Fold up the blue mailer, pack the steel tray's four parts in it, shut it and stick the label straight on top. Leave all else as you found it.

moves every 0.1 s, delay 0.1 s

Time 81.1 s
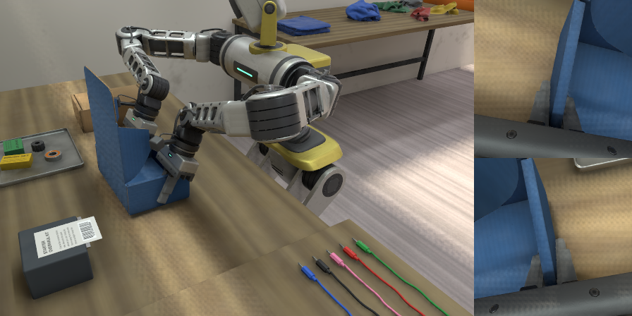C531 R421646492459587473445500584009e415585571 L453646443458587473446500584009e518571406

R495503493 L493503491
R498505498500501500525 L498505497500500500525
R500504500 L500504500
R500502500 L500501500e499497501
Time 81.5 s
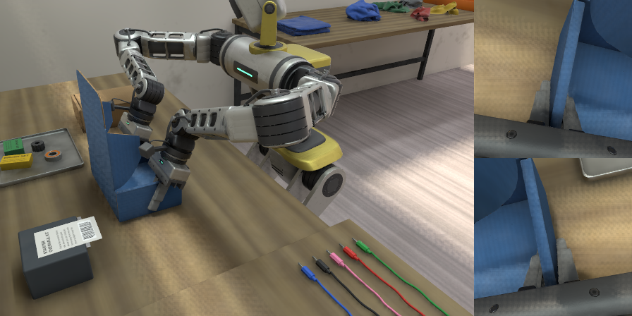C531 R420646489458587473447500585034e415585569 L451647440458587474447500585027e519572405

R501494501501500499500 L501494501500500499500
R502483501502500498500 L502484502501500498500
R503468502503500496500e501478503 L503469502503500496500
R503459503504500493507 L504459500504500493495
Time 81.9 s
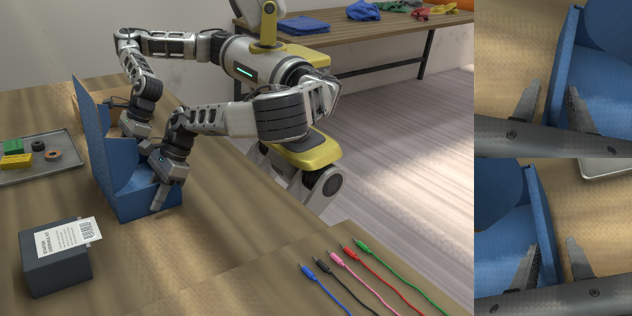C531 R420642489460588475447500585034e415581569 L451642441460588475447500585034e521568406

R501458511505500491500 L509458495505500491500
R497464521506500490523 L516463490506500490488
R491474533507500489500 L525473480506500490500e532492493
R485483540507500489517 L531483473507500490492e537499491
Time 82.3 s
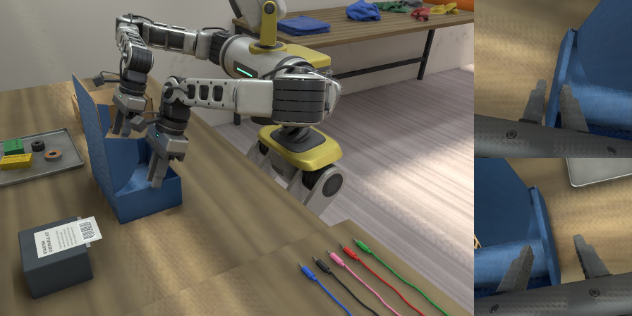C531 R420625496472594483447500585057e417574577 L456625438472594483447500585019e531562404

R475488537505501491500 L532488473509500490500
R465487529504502494515 L530487477511501491496
R458488520503503496500 L528485481513501493500
R454489514502503497514 L527484483514501494495
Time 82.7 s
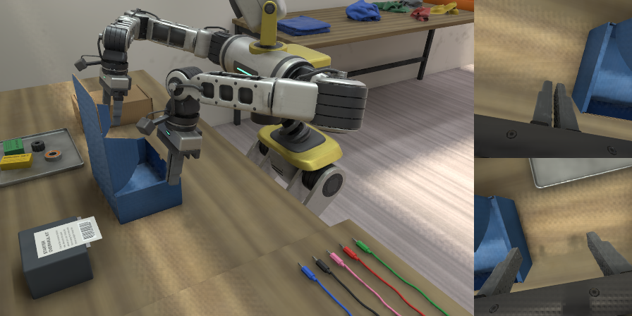C531 R408620510484598490449500586089e419574587 L470619427484599497448494585004e547565401

R453489511502503497500 L522486486513501495500
R456490510502503498507 L516490490510501496500
R465492508501502499500 L509495495
R476494506501501500500e499496494 L503498498502500499500
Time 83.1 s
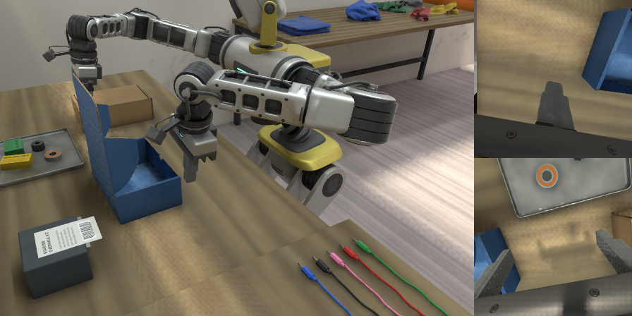C531 R389615514488599493452500588110e418574585 L478614422490598514448483584000e554568400

R488497503501501500500e500494496
Re500497498
hold
R500500500
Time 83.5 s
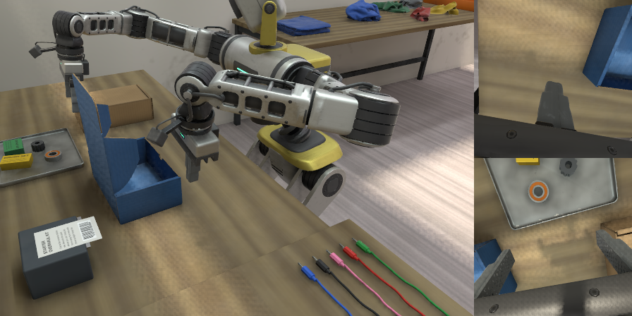C531 R384614515488599494453500588110e418573584 L479614422491598515448482584000e554568400

hold
hold
L501500501
R500499500
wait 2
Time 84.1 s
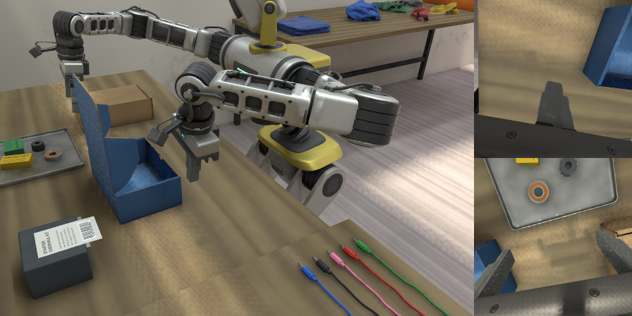C531 R384614515488599494453500588110e418573584 L479614422491598515448482584000e554568400

hold
R496506497499499501493
R492512493499499502477 L500501500
R486521488498498503500
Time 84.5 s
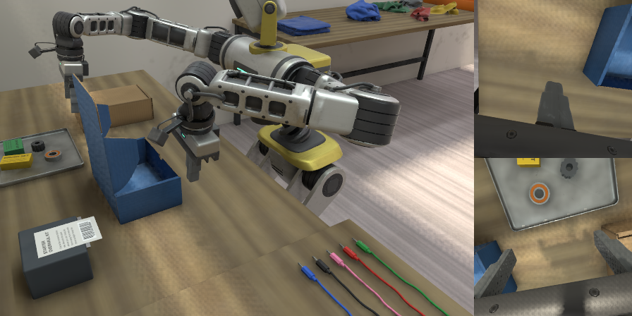C531 R382616514486599493453500588087e418574583 L479614422491598515448482584000e554568400

R483527484498497504485
R480531483498497504500
R480530483498496504493
R484523486498497504500
